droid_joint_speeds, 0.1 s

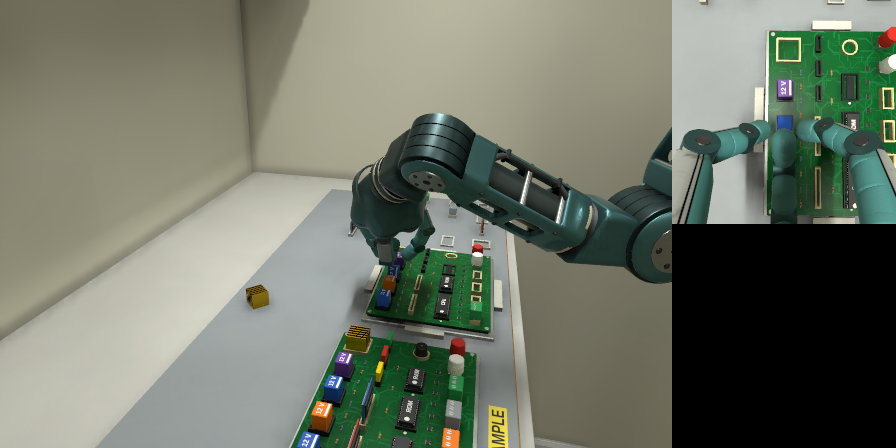R joints -3 18 101 -51 -88 -154, 488 -127 67, -12 -44 -89, -72 65 -22, 23, tips 0 -23 153, 19 11 153, 13 -7 133. Torso joints 672. Base. Camera 560 524 388, 1 -92 -38, -100 -1 0

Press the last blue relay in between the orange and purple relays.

[0.00, 0.00, 0.00, 0.00, 0.00, 0.00, 0.84, 0.000, 0.000, 0.000, -0.013, -0.003, -0.004, 0.000, 0.000, 0.000, 0.000, 0.000, 0.000, 0.00]
